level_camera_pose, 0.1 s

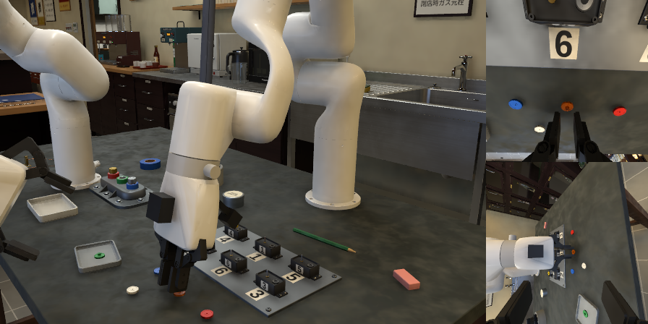R -261 243 571, 83 53 15, -46 82 -34, 89. L -105 350 621, -19 97 -17, 66 0 -75, 18. Camera 390, 0 28 96, 100 1 0
R435561393583553515454582466089 L474588405481597483566500425018

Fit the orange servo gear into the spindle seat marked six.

L474589405481597483566500425012
